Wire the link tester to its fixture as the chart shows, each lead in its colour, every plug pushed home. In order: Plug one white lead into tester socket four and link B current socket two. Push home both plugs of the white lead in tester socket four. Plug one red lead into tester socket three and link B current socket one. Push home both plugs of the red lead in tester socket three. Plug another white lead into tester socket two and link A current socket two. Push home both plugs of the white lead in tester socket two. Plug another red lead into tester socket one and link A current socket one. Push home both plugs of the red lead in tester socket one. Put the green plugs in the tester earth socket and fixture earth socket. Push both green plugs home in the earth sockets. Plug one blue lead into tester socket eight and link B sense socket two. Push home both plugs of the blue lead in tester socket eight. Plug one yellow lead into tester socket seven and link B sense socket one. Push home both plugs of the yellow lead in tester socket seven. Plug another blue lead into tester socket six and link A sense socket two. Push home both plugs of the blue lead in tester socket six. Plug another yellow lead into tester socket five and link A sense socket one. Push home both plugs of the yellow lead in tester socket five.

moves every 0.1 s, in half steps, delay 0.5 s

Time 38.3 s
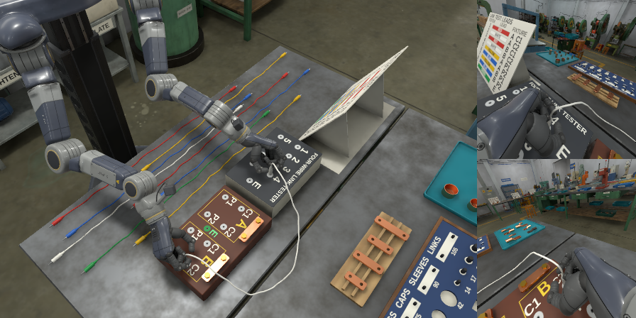C551 R468744361571569487481501402007t518531607i518563608m506543574r490540564l479539559e369725433 L521737422523569432405499468007t518469606i518437608m506457574r490461565l478461559e431722505

R498530499e499500498 L503530503
R499534498m499500502 L505532503i499499501m499499502
R499536496 L505534503
R499536498i499501501m499501503 L505536503m499500503
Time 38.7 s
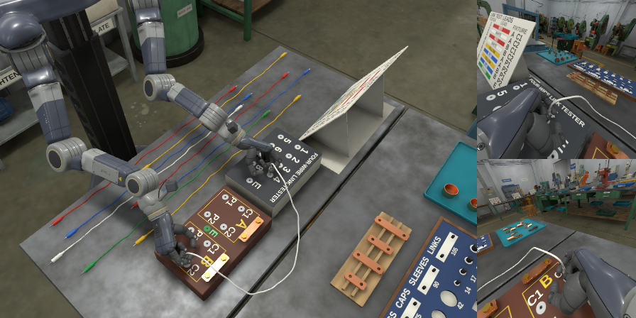C551 R468746362571569486481499402007t518531607i518562608m507543573r490540566l479539559e369726434 L520739422524569431405500468006t518469606i519438607m507457573r490460566l478461559e431723506

R501532498i498502501 L503538503503498505500i498498502
Rm500501503 Li498497502
Lm500499504
Ri498503502m500501504 L504530501i497496502
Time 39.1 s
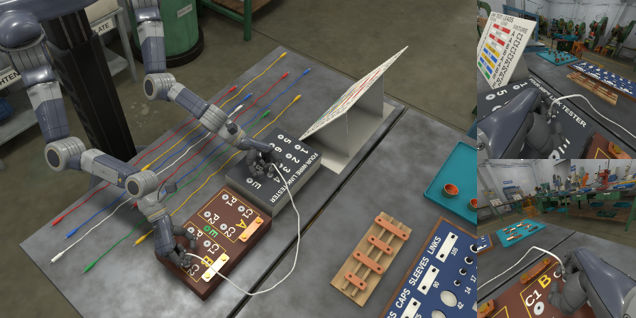C551 R468747361571568485481498402006t518531607i519561607m506543573r490540566l479539559e369726433 L520740423524568431405501468006t518469606i519439607m506456572r490460566l478461559e431723506

hold
R501528498t500496500i497507502 L504528501t500504501i496492502
R501508498t499495501i496510501m500501504 L504508501t500505501i496490502
R499488496t499496500i496510501m500501504 L506488502i495489502
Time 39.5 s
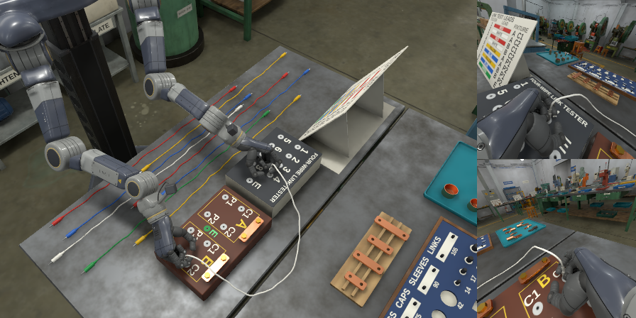C551 R468747361572568485482498402006t518531607i519561607m506543573r490540566l479539559e369726433 L520741423525568432406502467006t518469606i519439607m506457573r490460566l478461559e432724506

R499482487i496509501 L514482504i496490501m500500502
R496478484i497505500 L516476509
R485480488i500498499 L513480520i500503499
R472486490i501495499 L508490533i501506499m501500500
R453488496m500500498 L499490549m500500498
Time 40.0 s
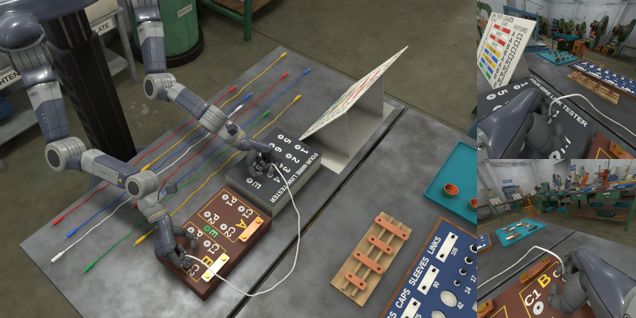C551 R468747361571569486481500402014t517527607i517568608m506544576r490540566l479539559e369726433 L521740423524570433406501467015t518473607i517431609m506456576r490460566l478461559e432723505

R440482500 L492482560
R436468497m500500498e458510501 L495468565
R441456497499498502500t500502500i500496500e462502494 L499458564500502500500t500498500i501503500
R449460505495494509500t500501499i500497499m500499499e471500494 L501462566506504500500t500497500
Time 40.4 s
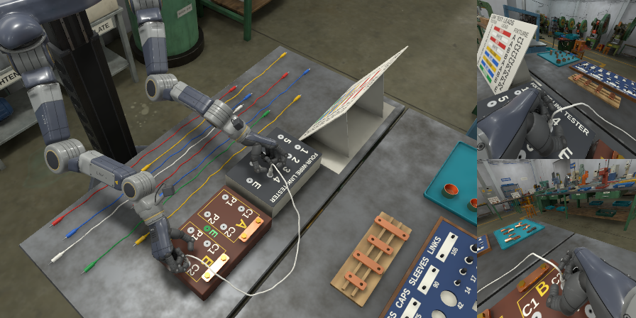C551 R464743358571569487481500402015t517526607i517569608m506544577r490540566l479539559e367725432 L524737428524570432406500467015t518474607i517431608m506456576r490460566l478461559e432723506

R459472520493488517500t501508497i502491496m500500497r500501498l500501498e474500497 L501470573513506499500t499501499i500501499
R465480532492484523500t500500499i500498499m500500499r499500500l501500500e476500498 L508480587521512499500t500497498i500505498m500500498r500500499l501500499
R466486543491482527500t501505498i501494498m500500498r500500499l501500499 L513488599527516499500t500499500i500501500m500500499r500500501l501500500
R471492548491480527500t500498502i499503502m500500502r500500501l500500501 L516496604530516498500t500498499i500503499r500500499
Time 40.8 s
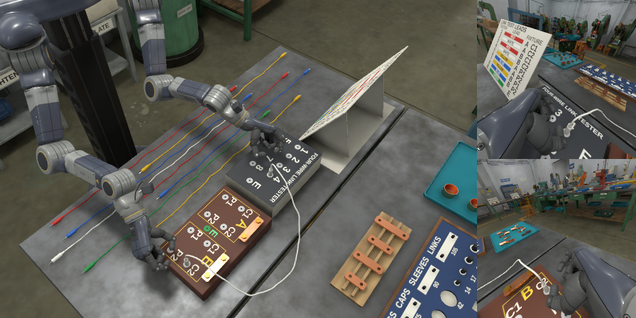C551 R450736357570570487482499402013t517527607i517566608m506544575r490540566l479539559e359728432 L523730441523570432405500468013t518473607i518434608m506456575r490460566l478461559e429728511

R474496551491478527500l500500501 L518498602530516498500t500500501i500499501m500500501r500500501l500500501
R476500552492478529500r500500501 L521502601530516498500
R480502553492480529500 L523504601530518498500
R480504553490480528500 L523506601530518498500e527502515
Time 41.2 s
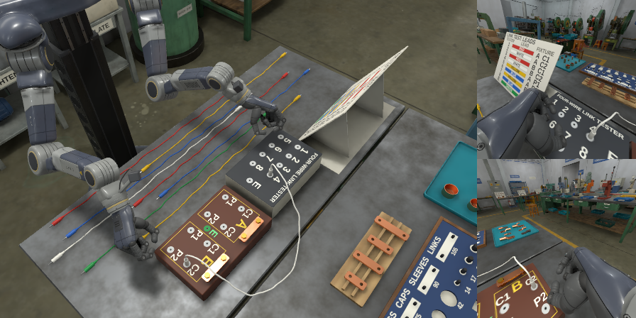C551 R442732364558580489495491401005t518532604i518561606m506544572r490540565l479539558e353729433 L525726461518580443403506477009t517471606i518436607m506456573r490460566l479461559e431731515

R481504555490480528500e485500500 L523506601530516498500
R482506553490480528500e486498498 L521508601530516498500
R482508553491480527500e490500499 L523512601530516498500
R482512553491480527500 L523514599530516498500
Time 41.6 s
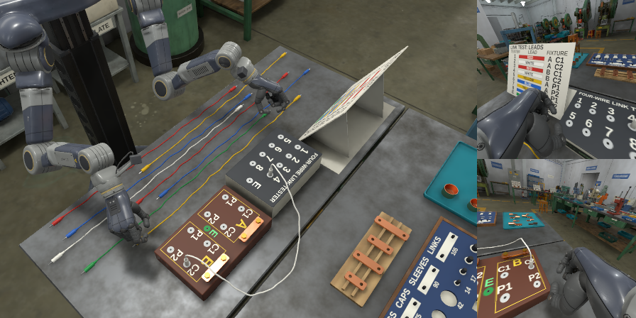C551 R437733374544589492511485402009t517530607i518564608m506544575r490540566l479539559e349730434 L528727481514590458401511490009t517471607i518436608m506456574r490460566l479461560e437733520

R482514551490480528500 L524516597530516498500
R483518549490480528500 L522520597530516498500
R483522549492480529500 L520524596530516498500
R483524549493480527500 L520528596530516496500
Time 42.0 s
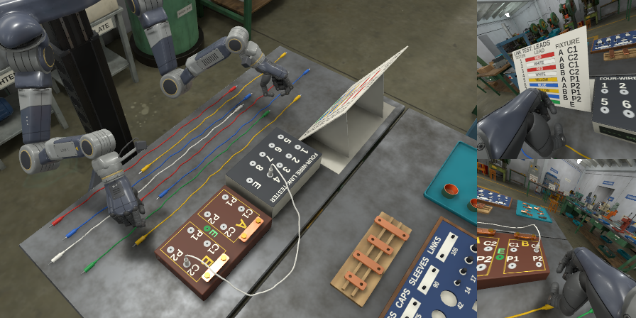C551 R432735385526596490529482406009t517530607i518564608m506544575r490540566l479539560e345731435 L533729504512597478401513505010t517471607i518436608m506456574r490460566l479461560e443734524

R483528547491480527500 L520532594530516496500
R482532543490480528500e491502504 L519538592530516498500
R483532541490480528500e489500501 L519544592532516498500
R485536540490480528500 L518548588530516498500
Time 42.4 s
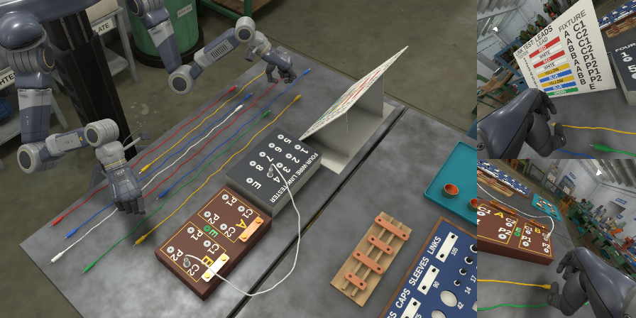C551 R427740397504599484549484414009t517530607i518564608m506544575r490540566l479539560e344732437 L539735529512599501403512522010t517471607i518436608m506456574r490460566l479461560e449735531

R486538538491480527500 L517552585530516498500
R485536531491482525500 L513552576526514497500
R487534525494484521500 L510550563521512497500
R488532522496488515500 L508540546515508498500
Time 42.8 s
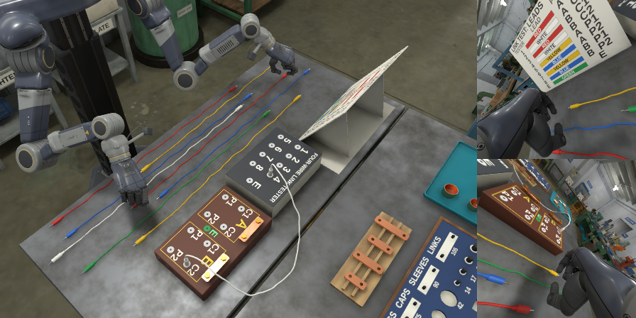C551 R423746405489597477563489423009t517530607i518564608m506544575r490540566l479539560e341733438 L543742547515597519406507534010t517471607i518436608m506456574r490460566l479461560e450737538

R491528518497494510500 L504528530507504498500
R495516511 L500512516
L498504506
hold
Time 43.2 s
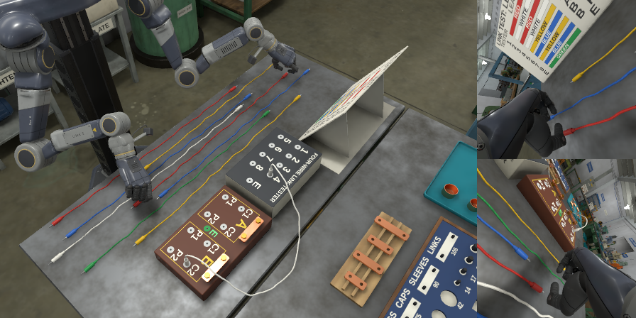C551 R420754412474591468575498434009t517530607i518564608m506544575r490540566l479539560e340734440 L547755566519591537411500546010t517471607i518436608m506456574r490460566l479461560e448739545

hold
hold
hold
R496500499 L498498499
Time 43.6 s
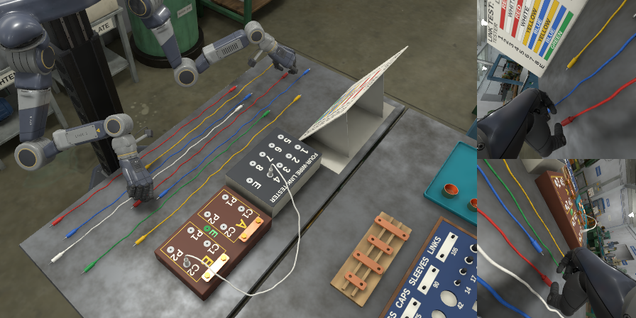C551 R419757414472590467576500435009t517530607i518564608m506544575r490540566l479539560e339735442 L548758569520590538412500547010t517471607i518436608m506456574r490460566l479461560e447740546

hold
L496498499
hold
L498498499
hold
R500506500500498500500 L498504501
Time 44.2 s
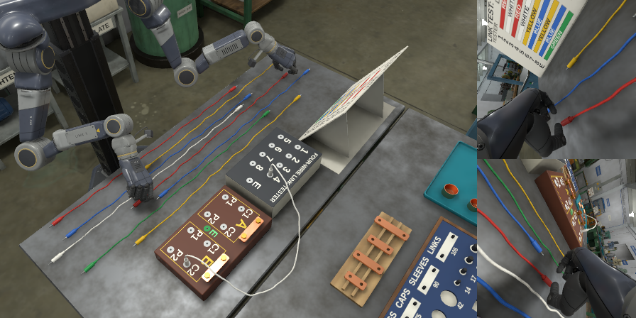C551 R419758414472590467576500435009t517530607i518564608m506544575r490540566l479539560e339735442 L548758569520590538412500547010t517471607i518436608m506456574r490460566l479461560e447740546

R500516500 L498516501
R500526500500498500500e491500504 L498526501
R500534500500496500500e488500505 L498532501
R498532499 L498530501502502499500
R498524501 L498522501
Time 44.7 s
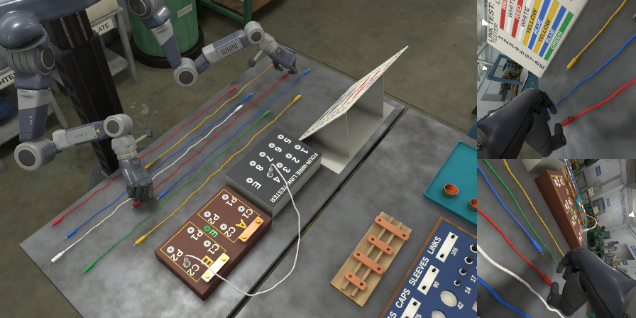C551 R419758414472590467576500435009t517530607i518564608m506544575r490540566l479539560e338735442 L548758568520590538412500547010t517471607i518436608m506456574r490460566l479461560e447740546

R499512502 L500510500500500500500
L498506499
R499508502
Rt500504500i500497501 Lt500496500i500504500
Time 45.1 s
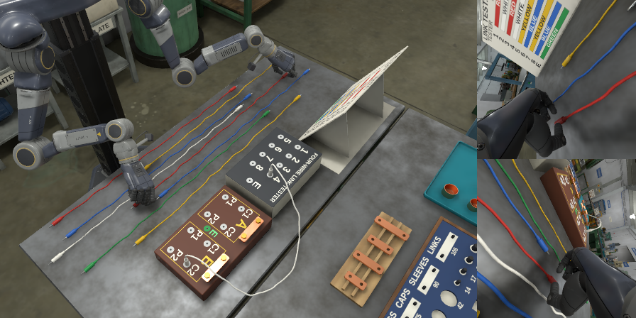C551 R419765414472590466578500437009t517530607i518564608m506544575r490540566l479539560e336736444 L547765569521590539412500547010t517471607i518436608m506456574r490460566l479461560e444741547

Ri500496501 Lt500495500
L498506501i500505500
Rt501502500i501496501 L498506501i501504501
Ri500496501 Li501504501
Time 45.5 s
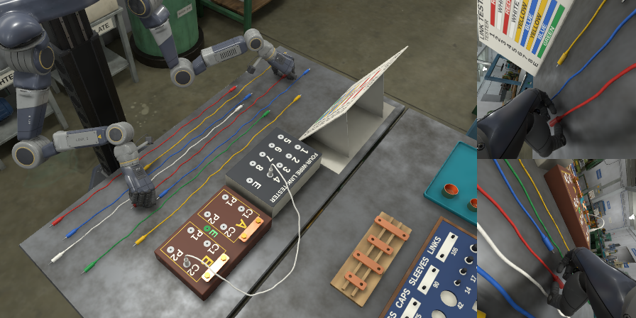C551 R419766414473590466578499437009t517530606i518564607m506544575r490540566l479539560e336736444 L547765569521590539412500547009t517470606i518436607m506456574r490460566l479461560e444741547

Rt501502500 Lt501501500i500499501
Ri500496502 Lt501495497i501506497m500500499r500500498l500500499
Ri500498500m500500499 Lt502488493i502512493m500500497r500500497l500500497
Rt502509495i502491495m500500497r500500498l500500498 Lt502482489i503517489r500500497l501500497
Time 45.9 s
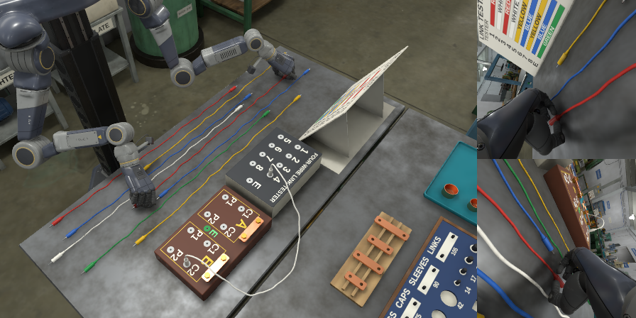C551 R419766414473590466578499437004t517533606i518561607m506544575r490540566l479539560e336736444 L548766568521590539412500547003t517466606i518440607m506456574r490460566l479461560e444741547

Rt502516491i503485491r500500497l501500497 Lt502484490i503516490m500500497r500500497
Rt503518489i504484490m500500497 Lt502482490i504518490m500500497r500500497l501499498
Ri503483490m500500497r500500497l501501497 Lm500500497r500500497l501500498
Rt503519489m500500497r500500497 Lm500500497r500500497l500500498
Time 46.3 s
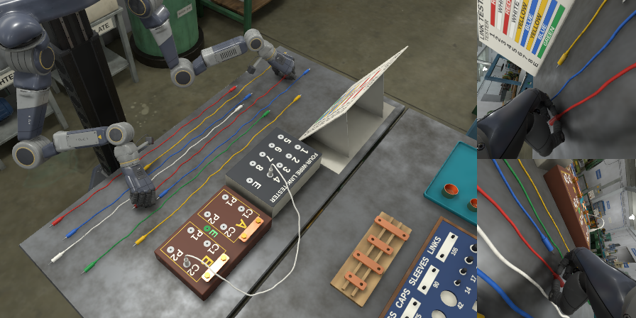C551 R420765414473590466578499437001t517535606i518559607m506544575r490540566l479539560e336736444 L548766569521590539412500547001t518465605i519442606m506456573r490460565l479461559e444741547

Rm500500497l500500498 Lt502482489i504518489m500500497r500500497l500500498
Rm500500497r500500497l500500498
R498506501499500502500 L498504501i504518488m500500497r500499498l500499498
R499494504498500499500m500500497r500501497l500501498 L494494498499500498500
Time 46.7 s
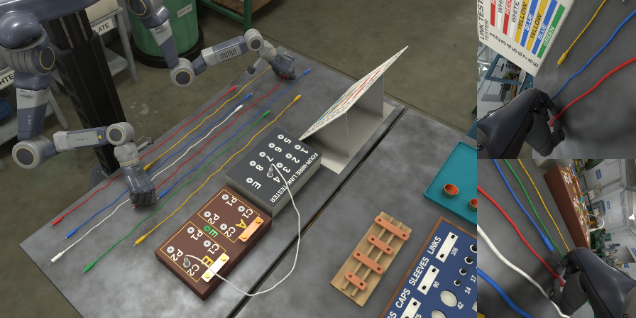C551 R419766414473590466578499437000t517536605i519558606m506544571r490540563l479539557e336736445 L548766568521590539412500547000t518464605i518442607m506456569r490460562l479460556e444741547

R499480504495500495500 L488478493493500494500
R499456504492502485500t502516490i503484490m500500497l500501498 L482454483487502486500t502484490i504517489m500499498r499499498l500499498
R497438503485502477500t501512493i502488493m500501497r500501498 L472436474480502480500t501488493i503513492
R494424498480504466500t500507497i501492496l500501498e467496508 L462424463472502472500t500492496i502509495m500499498
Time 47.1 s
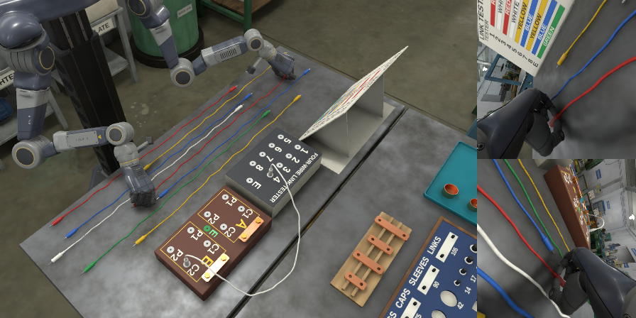C551 R419766414473590466578499437000t518537605i519558606m506544567r490540560l479540554e336736445 L548766568521590539412500547000t518464606i518442607m506456566r490460559l479460553e444741547

R493416496476504458500e456492509 L457416451466504466500t499490495i502511494r500498499l500499499
R491418494473506453500t501507496i502491495r499501499e449488511 L454416446463506461500t500488493i503513492
R492422490474506452500t501510494i502489493r499502500e448486509 L453420444461508461500t500486492i503514491m500500501
R492424483476506452500t502512493i503487492l500500501 L454424438460506462500t501484490i503516489
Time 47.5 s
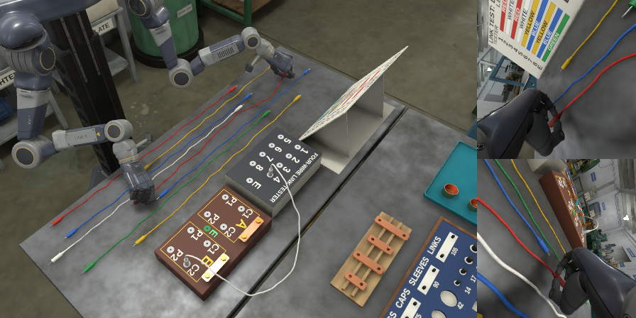C551 R420757414482590460576487437000t518537605i519558607m506544563r490541557l478541551e333736446 L544757564530591530413513547000t519464606i518443607m506455563r490459556l478459551e439743548

R493426473479506453500t502514492i503486491 L457428428461504467500t501482489i504518487l500500501
R496430462489506458500t502516491i503484490 L460432419463502478500
R496434453496506462500t502515491i503485490 L463434414464500486500t502482490i503519487
R497438448501506465500t502511494i502489493r500500499l500501499 L469438409467498493500t503484491i504518488
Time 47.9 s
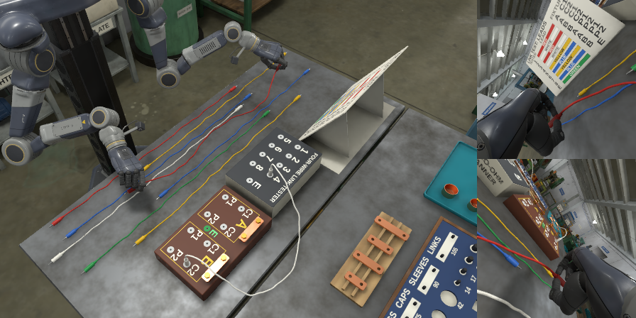C551 R420739412510582443563451440000t517536605i518558607m506545562r490542556l478542550e323734448 L535739552555583504424549543000t518464606i518443607m506455562r490457555l478458550e422746554

R499440442505506466500t502510495i501490494l500500499 L472442405468498498500t503483490
R500442438511506468500t501507496i500491495 L472442403468498504500t503482489i504519486
R499446435514506471500t502509495i500490493 L473444402467498508500
R500448432515506473500t502512493i501488492l501500501e521484454 L475446400468498510500t503482490
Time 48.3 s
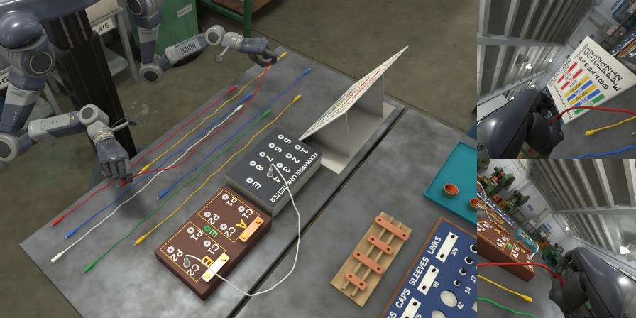C551 R419723403532569435540428443000t517537605i520557607m506545562r490543556l478542551e318732450 L527723533569570482435571526000t517463605i519443608m506455563r490457556l478458551e411746562

R500448430517504474500t502514492i501486491e516472440 L477448401469498515500
R503450428520504472500t503516492i500485490e514464440 L479450399471496517500
R503450426522504473500t504517490i500483488 L482452398472496519500
R506450425524504473500 L486452399470498521500
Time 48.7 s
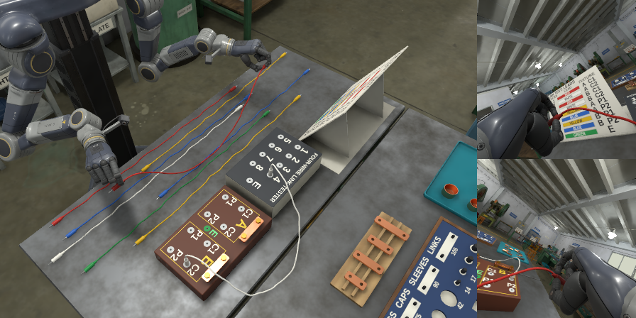C551 R420712392543565438522425437000t517536605i520557607m506545562r490543555l478542550e323734448 L522712514569565469434574510000t517463605i519443608m506455563r490457556l478458551e416747560

R510452426526502474500 L488454397470500521500e537466402
R514454425526502474500i504483488 L494456397469502523500
R519456422526502472500 L503458395469504525500
R527460422529502470500e536450452 L513462396470506527500
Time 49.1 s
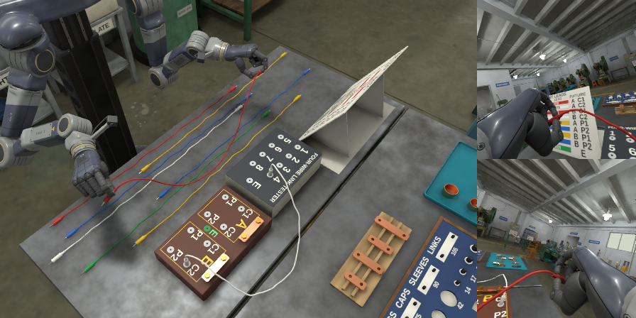C551 R421699373556564447503435424000t516537605i519557607m506545562r490543556l478542551e326726435 L517699488562564454425565490000t517463605i519443608m506455563r490457556l478458551e429744544

R538466421531502471500e543446454 L525466399469508529500
R552474423532500473500e556450459 L546474405467514529500
R567484427532498473500e568452464 L569486413469520531500
R580494432530498473500e576452471 L585496421471522532500
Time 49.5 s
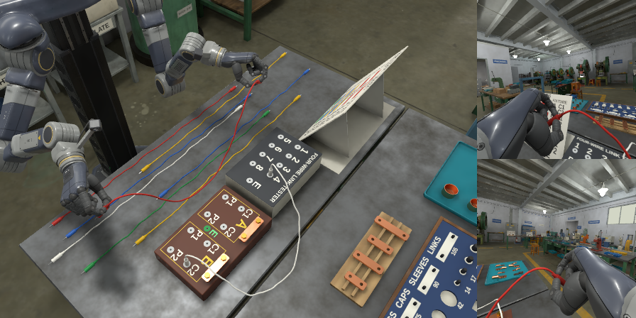C551 R425691359567561458491450414000t517537605i519557607m506545562r490543556l478542551e332716423 L515691466552562441416550478000t517463605i519443608m506455563r490457556l478458551e437735523

R589500439527498476500e585448477 L592498427474522528500
R596502449521498483500e595444484 L593498432478520521500
R603506463515498490500e603442494 L589502437484514514500
R600526496507500496500e591466508 L571520453492506508500
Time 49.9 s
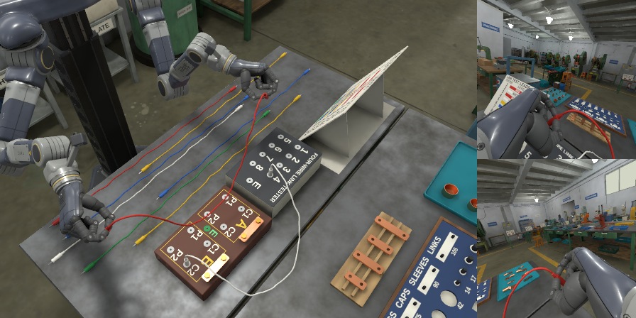C551 R437683339581553474483479404000t517537605i519557607m506545562r490543556l478542551e343704414 L524684440530555422405521478000t517463605i519443608m506455563r490457556l478458551e445722509

R592548527e572496517 L547540471
R578568548e552522522 L526558486
R567578559499502502500t503515492i504484489e539534525 L515566498
R557582565499502502500t502511495i503488492l500500499 L507572504501500498500t504484492i504518486
